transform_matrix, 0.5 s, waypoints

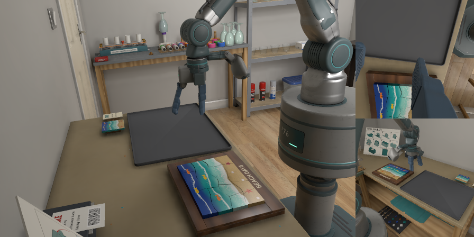R 541 24 143, 0 -1 -100, -97 25 0, 70. Base. Camera 856 878 515, -25 -88 -40, -95 30 -8
matrix: -0.254 -0.967 0.000 0.541 -0.967 0.254 -0.010 0.024 0.010 -0.003 -1.000 0.143; gripper: 0.070
base: 0.000 0.000 0.000

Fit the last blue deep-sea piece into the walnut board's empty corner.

done
